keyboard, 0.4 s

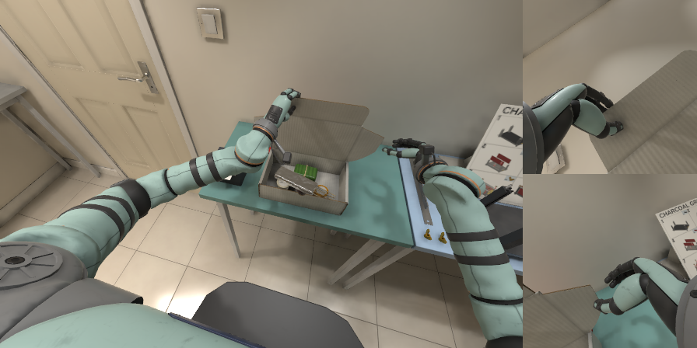R 365 407 423, -51 44 74, 82 0 57, 33, tips 13 17 105, 18 62 105, 4 63 105. L 87 313 501, 52 31 80, -17 95 -26, 14, tips 12 -24 104, 18 -56 106, 3 -45 106. Base. Head 16 49. Camera 615, -1 78 63, 100 1 0

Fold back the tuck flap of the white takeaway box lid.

R> x1 L> a6 f15 s24 i9 l6 x14 thumb 2 -17 -6 index -1 11 -4 middle 1 3 -3
